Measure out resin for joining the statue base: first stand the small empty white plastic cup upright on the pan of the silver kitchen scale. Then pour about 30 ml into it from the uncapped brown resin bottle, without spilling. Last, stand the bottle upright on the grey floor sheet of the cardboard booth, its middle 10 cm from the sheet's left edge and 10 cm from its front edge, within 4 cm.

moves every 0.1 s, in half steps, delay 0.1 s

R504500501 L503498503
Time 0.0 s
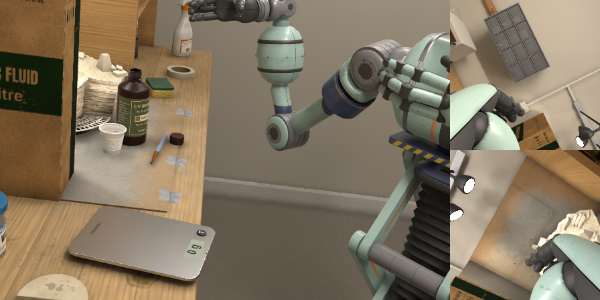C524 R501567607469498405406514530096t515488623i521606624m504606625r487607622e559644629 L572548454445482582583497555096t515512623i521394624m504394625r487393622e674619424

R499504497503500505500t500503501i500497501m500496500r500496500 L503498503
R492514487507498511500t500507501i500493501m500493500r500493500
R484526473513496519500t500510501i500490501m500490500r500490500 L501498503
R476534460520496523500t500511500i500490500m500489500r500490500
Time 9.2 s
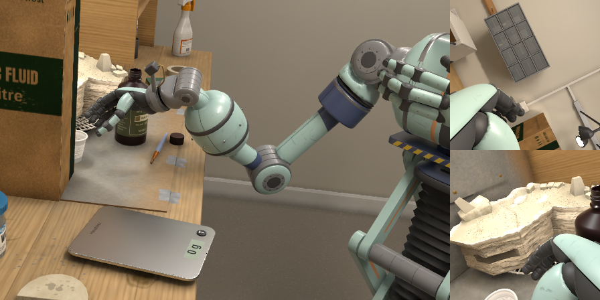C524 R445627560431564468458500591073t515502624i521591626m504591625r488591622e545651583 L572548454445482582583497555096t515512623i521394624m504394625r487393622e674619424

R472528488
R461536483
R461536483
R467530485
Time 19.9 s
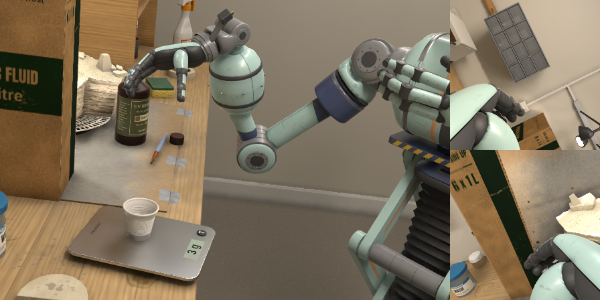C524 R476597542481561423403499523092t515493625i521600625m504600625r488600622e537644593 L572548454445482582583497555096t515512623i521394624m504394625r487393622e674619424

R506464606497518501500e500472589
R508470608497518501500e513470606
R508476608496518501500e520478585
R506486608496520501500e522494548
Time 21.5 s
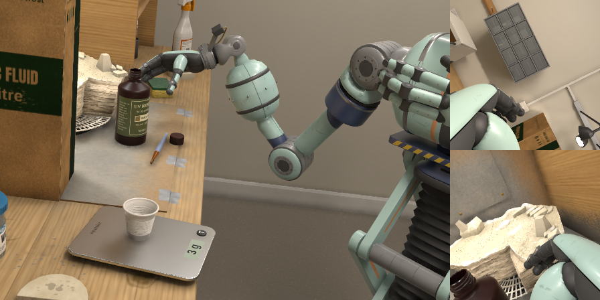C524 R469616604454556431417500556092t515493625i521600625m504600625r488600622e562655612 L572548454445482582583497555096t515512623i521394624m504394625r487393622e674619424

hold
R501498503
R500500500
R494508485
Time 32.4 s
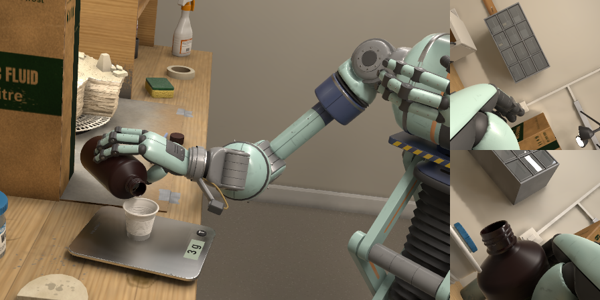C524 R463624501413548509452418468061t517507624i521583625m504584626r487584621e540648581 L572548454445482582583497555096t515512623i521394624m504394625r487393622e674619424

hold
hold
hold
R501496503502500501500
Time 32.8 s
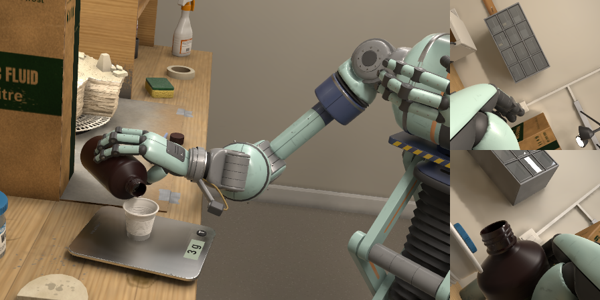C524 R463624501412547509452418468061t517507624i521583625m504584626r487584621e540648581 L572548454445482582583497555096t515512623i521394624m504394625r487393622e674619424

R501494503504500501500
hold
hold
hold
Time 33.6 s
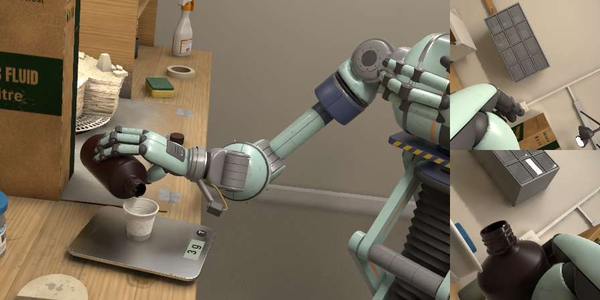C524 R463624501412546510454418466061t517507624i521583625m504584626r487584621e540648581 L572548454445482582583497555096t515512623i521394624m504394625r487393622e674619424

R503496503
hold
hold
hold
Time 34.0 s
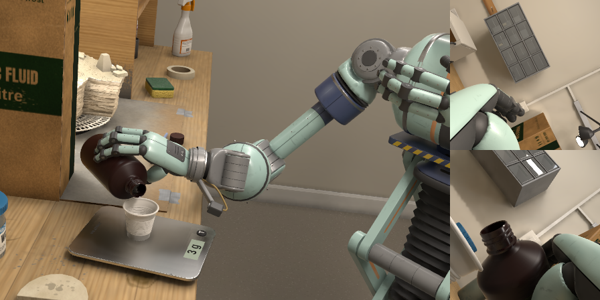C524 R463624501412546511453418466061t517507624i521583625m504584626r487584621e540648582 L572548454445482582583497555096t515512623i521394624m504394625r487393622e674619424

R504494501501500503500
hold
hold
R501496503502500501500
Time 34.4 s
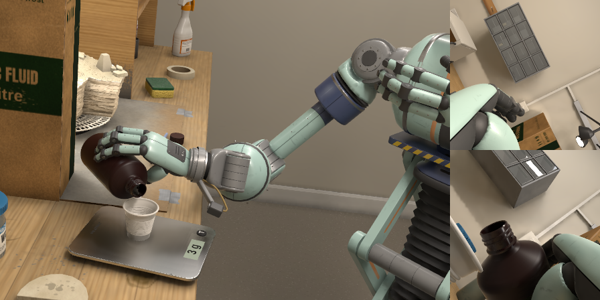C524 R463624500411545511454418465061t517507624i521583625m504584626r487584621e540648582 L572548454445482582583497555096t515512623i521394624m504394625r487393622e674619424

hold
R503496503
hold
hold
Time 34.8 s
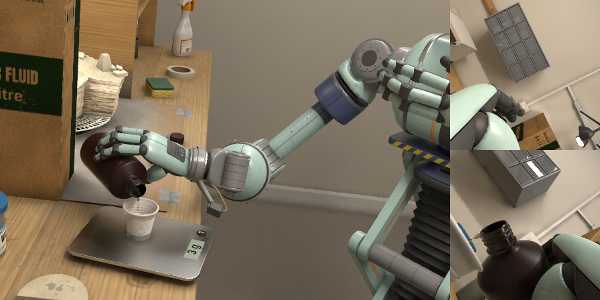C524 R463624501411545511454418464061t517507624i521583625m504584626r487584621e540648582 L572548454445482582583497555096t515512623i521394624m504394625r487393622e674619424

hold
R504494501501500503500
hold
R501494503502500501500
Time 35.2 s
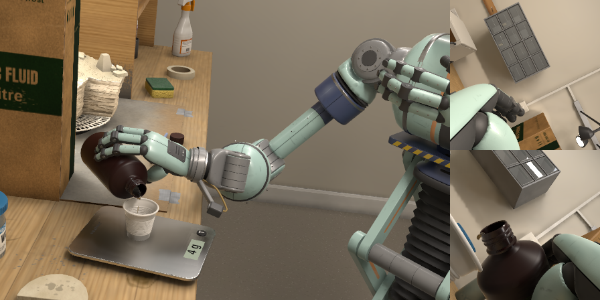C524 R463623500411544512455418464061t517507624i521583625m504584626r487584621e540648582 L572548454445482582583497555096t515512623i521394624m504394625r487393622e674619424

R501496503
hold
hold
hold
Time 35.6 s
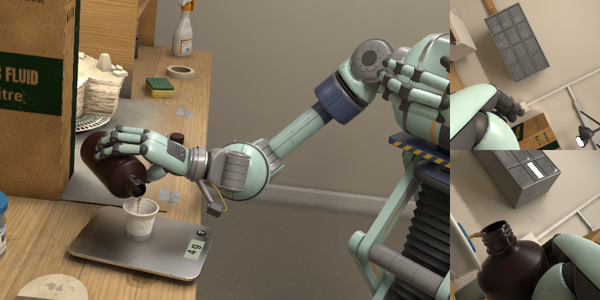C524 R463623501411544512455418463061t517507624i521583625m504584626r487584621e539647582 L572548454445482582583497555096t515512623i521394624m504394625r487393622e674619424

hold
hold
hold
hold
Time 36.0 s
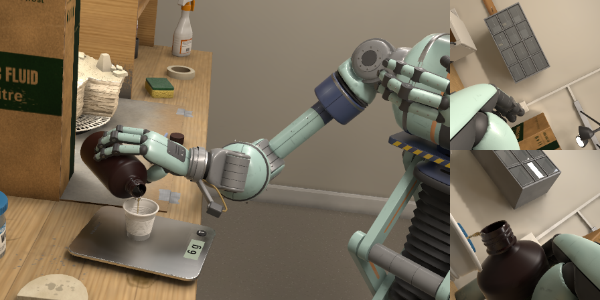C524 R463623501411544512455418463061t517507624i521583625m504584626r487584621e539647582 L572548454445482582583497555096t515512623i521394624m504394625r487393622e674619424

R503496503501500503500
R503494503
hold
hold
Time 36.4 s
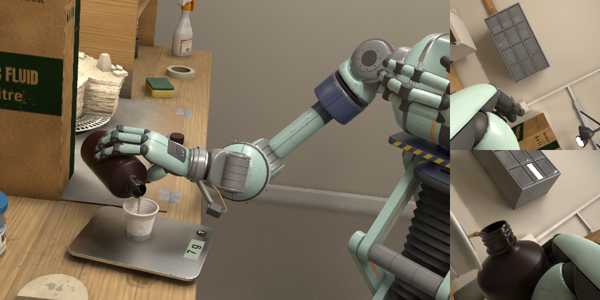C524 R463623501410543512456418463061t517507624i521583625m504584626r487584621e539647582 L572548454445482582583497555096t515512623i521394624m504394625r487393622e674619424

hold
hold
hold
R504496501502500501500
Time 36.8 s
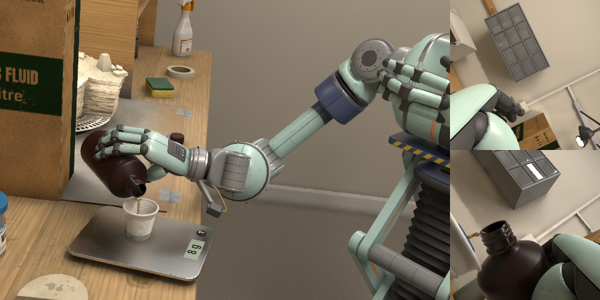C524 R463623501410543512456418463061t517507624i521583625m504584626r487584621e539647582 L572548454445482582583497555096t515512623i521394624m504394625r487393622e674619424

hold
hold
hold
hold
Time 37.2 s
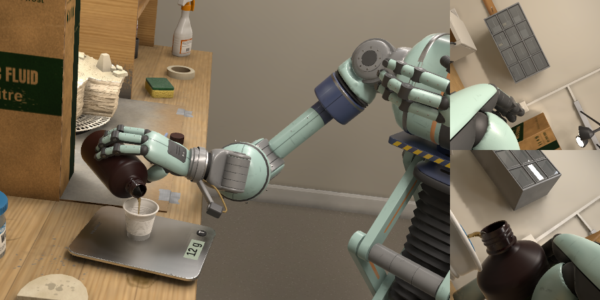C524 R463623500410542512456418462061t517507624i521583625m504584626r487584621e539647582 L572548454445482582583497555096t515512623i521394624m504394625r487393622e674619424

hold
hold
hold
hold
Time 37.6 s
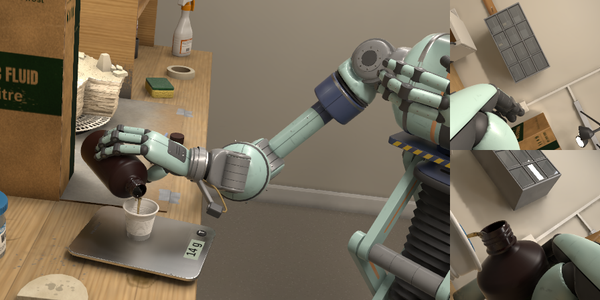C524 R463623500410542512456418462061t517507624i521583625m504584626r487584621e539647582 L572548454445482582583497555096t515512623i521394624m504394625r487393622e674619424

hold
hold
R503494503502500501500
hold
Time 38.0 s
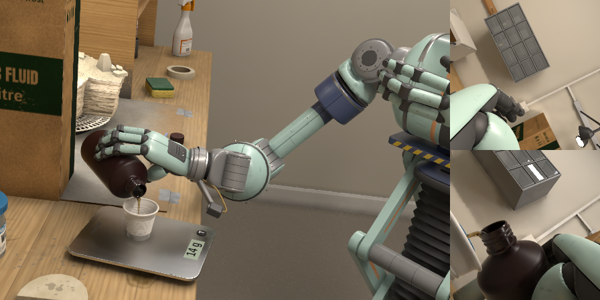C524 R463623500410542512456419462061t517507624i521583625m504584626r487584621e539647582 L572548454445482582583497555096t515512623i521394624m504394625r487393622e674619424

hold
hold
hold
R502496501
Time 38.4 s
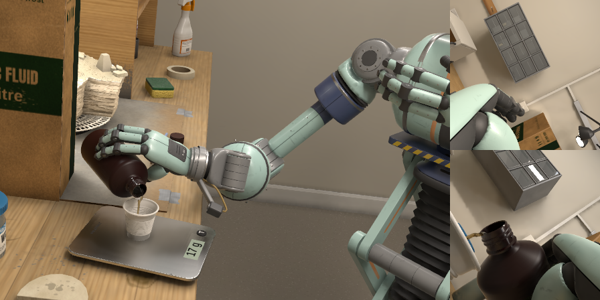C524 R463622501410542513456419461061t517507624i521583625m504584626r487584621e539647582 L572548454445482582583497555096t515512623i521394624m504394625r487393622e674619424

R502496501501500503500
hold
R503496503
hold
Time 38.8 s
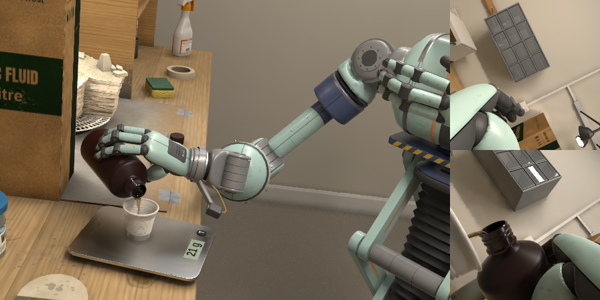C524 R463622500410541513457419461061t517507624i521583625m504584626r487584621e539647582 L572548454445482582583497555096t515512623i521394624m504394625r487393622e674619424

hold
hold
hold
hold
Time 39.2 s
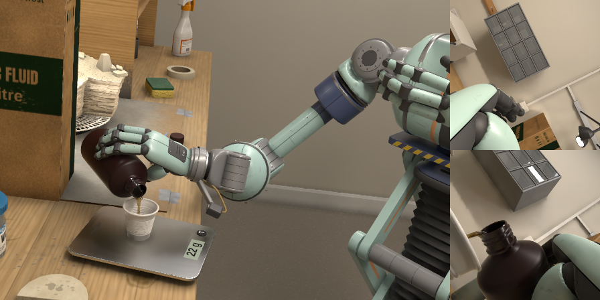C524 R463622500410541513457419461061t517507624i521583625m504584626r487584621e539647582 L572548454445482582583497555096t515512623i521394624m504394625r487393622e674619424

hold
hold
hold
hold
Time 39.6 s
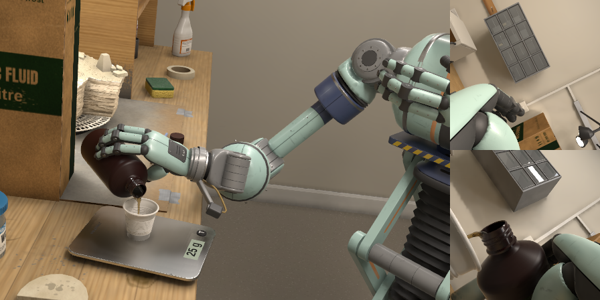C524 R463622500410541513457419461061t517507624i521583625m504584626r487584621e539647582 L572548454445482582583497555096t515512623i521394624m504394625r487393622e674619424

hold
hold
hold
hold
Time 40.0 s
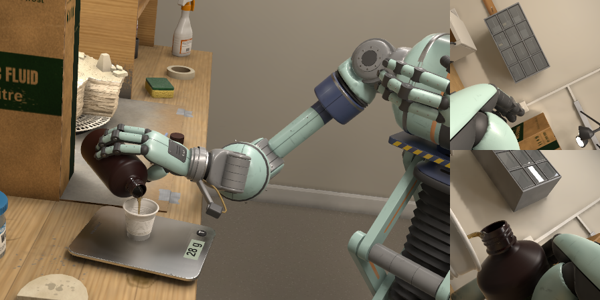C524 R463622500410541513457418461061t517507624i521583625m504584626r487584621e539647582 L572548454445482582583497555096t515512623i521394624m504394625r487393622e674619424

hold
hold
hold
R503498503498500499500
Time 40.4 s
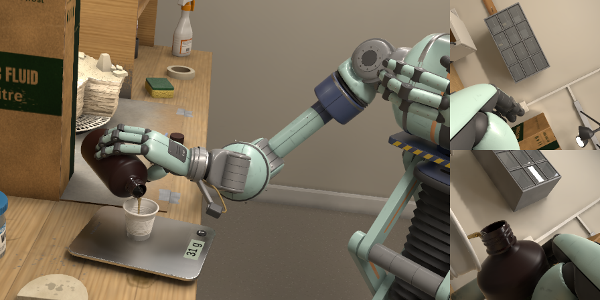C524 R463622500410541513457418461061t517507624i521583625m504584626r487584621e539647582 L572548454445482582583497555096t515512623i521394624m504394625r487393622e674619424

R503504505490500492500
R501510504483500488500
R501508503487500489500
hold
